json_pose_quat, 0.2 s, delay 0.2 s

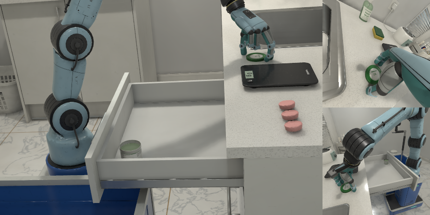R 482 -630 159, -1 -1 -100, -66 -75 1, 85, tips 18 4 148, 28 107 149, 7 107 149, -12 48 79, -25 46 71. Camera -1082 -517 724, 89 14 -43, 11 -99 -9
{"arm": {"position": [0.482, -0.630, 0.159], "rotation": [0.005, 0.936, -0.353, -0.003], "gripper": 0.085, "thumb": [0.018, 0.004, 0.148], "index": [0.028, 0.107, 0.149], "middle": [0.007, 0.107, 0.149], "ring": [-0.012, 0.048, 0.079], "little": [-0.025, 0.046, 0.071]}}

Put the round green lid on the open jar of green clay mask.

{"arm": {"gripper": 0.074, "thumb": [0.018, 0.011, 0.148], "index": [0.028, 0.103, 0.149], "middle": [0.007, 0.102, 0.149]}}
